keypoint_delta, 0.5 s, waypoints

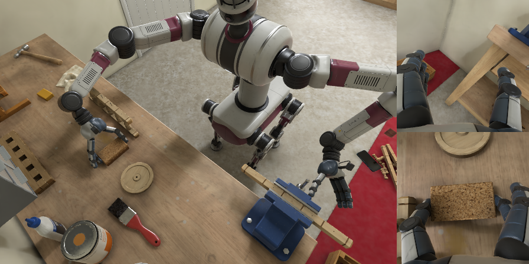R -391 806 468, 45 79 -41, -67 0 -74, 105, tips 0 -63 145, 23 86 141, 0 59 147, -23 87 140. L 439 906 288, -26 20 -94, -91 -37 17, 126, tips 0 76 145, 23 -74 147, 0 -75 147, -23 -74 147. Camera 1629, -5 83 56, 100 6 0

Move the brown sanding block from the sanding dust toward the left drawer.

R521454484490501489510501510t500514502i500492504m500476501r500492504 L500500500t500500500i500500500m500500500r500500500
